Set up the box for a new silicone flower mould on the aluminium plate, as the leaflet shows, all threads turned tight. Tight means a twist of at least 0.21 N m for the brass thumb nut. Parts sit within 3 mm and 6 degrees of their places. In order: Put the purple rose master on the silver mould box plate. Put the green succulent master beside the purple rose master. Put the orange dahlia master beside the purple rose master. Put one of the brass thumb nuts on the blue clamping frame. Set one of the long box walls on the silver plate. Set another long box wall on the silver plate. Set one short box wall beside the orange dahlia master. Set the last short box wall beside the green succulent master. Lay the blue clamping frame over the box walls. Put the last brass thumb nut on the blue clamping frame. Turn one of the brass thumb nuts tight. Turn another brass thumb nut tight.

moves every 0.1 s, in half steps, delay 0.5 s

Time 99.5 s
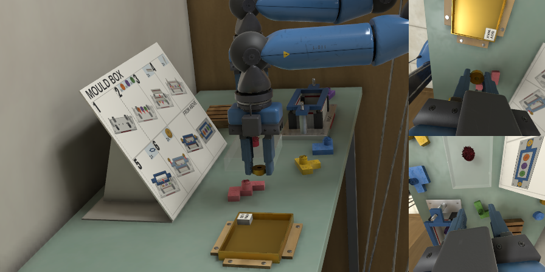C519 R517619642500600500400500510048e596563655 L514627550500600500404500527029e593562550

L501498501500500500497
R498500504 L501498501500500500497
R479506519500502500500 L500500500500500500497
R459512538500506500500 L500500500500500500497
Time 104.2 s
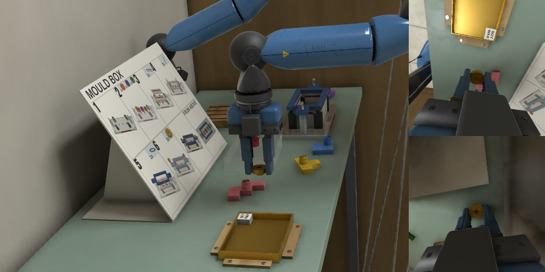C519 R463644664500600500404500527029e533547658 L513627550500600500404500527029e593562550

R577456510500474500500 L503498500
R596466507500460500500
R602474495500444500500
R601474480500430497500
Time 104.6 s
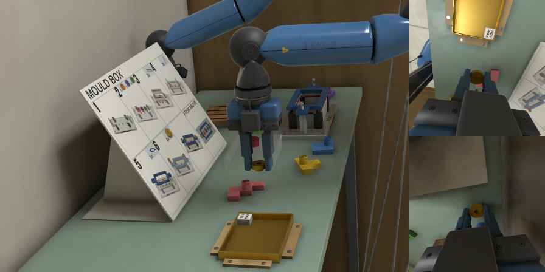C519 R463641664500600500404500527029e536549658 L513625550500600500404500527029e593562550

R593476463500426497500
R587476452500428500500
R568478453500442500500
R550482459499458499500
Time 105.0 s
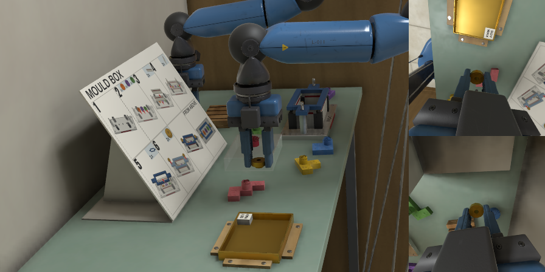C519 R478632666499600500400499509029e557559657 L514624550500600500404500527028e593562550

R528490477499476499500
hold
R500502500
hold
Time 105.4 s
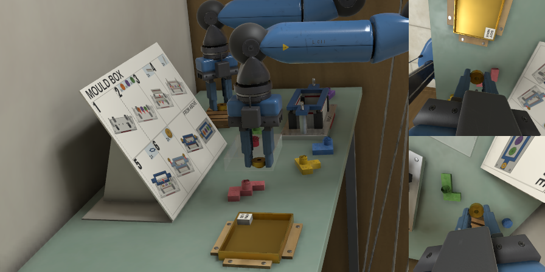C519 R499626659500600500410500457029e579564654 L514624550500600500404500527028e593562550

hold
hold
L501498499
hold
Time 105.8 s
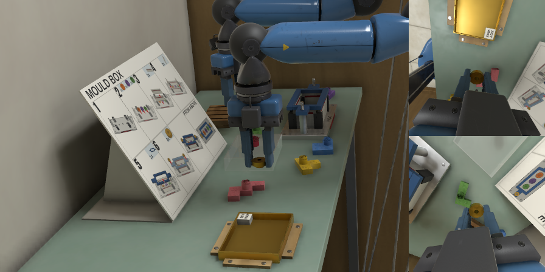C519 R506623654500600500420500439029e586564654 L514624550500600500404500527028e593562550

hold
hold
B498499497
B492495487
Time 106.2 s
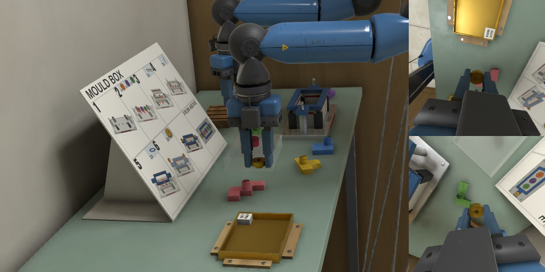C519 R506624654500600500420500440029e586564654 L513624550500600500404500527028e593562550

B481489472
B471483457
B464479446
B459477440
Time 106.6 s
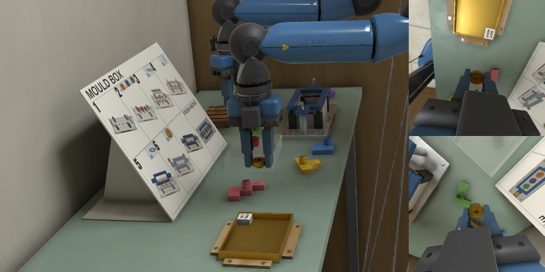C519 R506624654500600500420500440029e586564654 L514624550500600500404500527028e594562550

B458477438
B461478441
B467481449
B474486460
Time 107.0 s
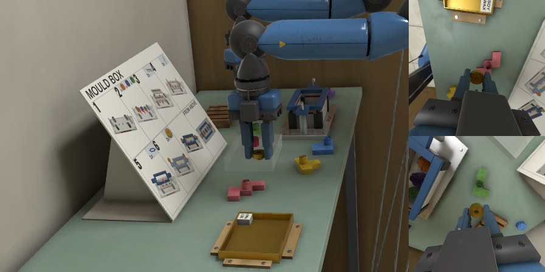C519 R518624672501600500415501448029e596564662 L515624567500600501407500536028e595562558

B484491474
B494496489
hold
hold
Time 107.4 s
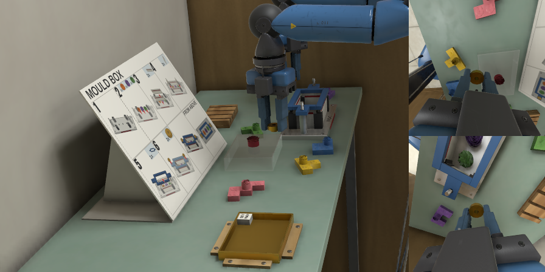C519 R549624705500600499406499465029e622564679 L527623602500600500415500553028e602562577

hold
hold
hold
hold
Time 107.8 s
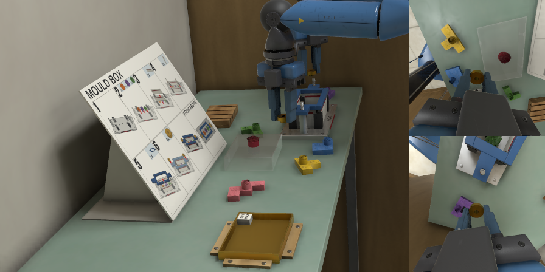C519 R560624713499600500404499471029e635564685 L532623613500600500419500558028e606562585

hold
hold
hold
R498480486500480500500 L509488519500474500500
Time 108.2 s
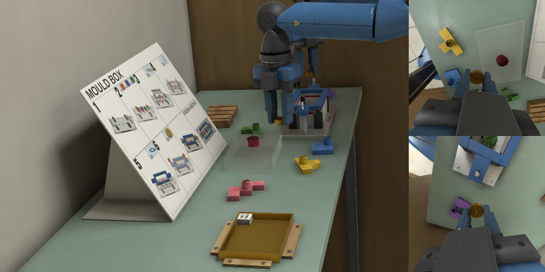C519 R558624713500600500404500471029e634564685 L530624612500600500419500558028e605562585

R500458470500456500500 L523476539500444500500
R500450450500440500500 L532468555500430500500
R501454439500430500500 L536464562500424500500
R498476442500424500500 L536466565500420500500
